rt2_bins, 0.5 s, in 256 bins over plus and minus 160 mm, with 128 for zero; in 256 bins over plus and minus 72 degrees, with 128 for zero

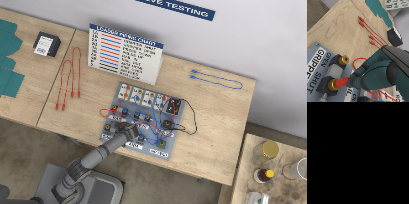R 454 -137 95, 9 -2 -100, 25 97 0, 0, tips 13 33 106, 14 45 106, 5 37 56. Base. Camera 109 -419 1957, 28 7 -96, 30 -95 2

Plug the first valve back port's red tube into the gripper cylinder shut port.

0 128 128 127 128 128 128 255 128 126 128 128 130 129 128 128 128 128 128 128
